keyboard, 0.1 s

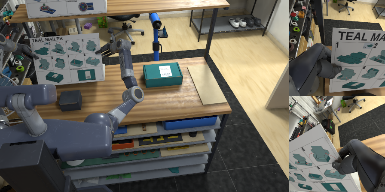R -313 801 1204, -90 43 -4, 10 31 95, 0, tips 15 39 124, 18 51 125, 4 51 124, -13 49 121, -28 49 109. L -688 801 1162, 67 74 -3, 31 -31 -90, 0, tips 15 -38 124, 22 -51 125, 3 -51 126, -12 -52 122, -27 -49 110. Base. Camera 1926, -2 71 71, 100 2 0

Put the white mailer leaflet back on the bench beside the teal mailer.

R> d2 r4 s7 L> d2 r5 s8 ring 0 1 -1
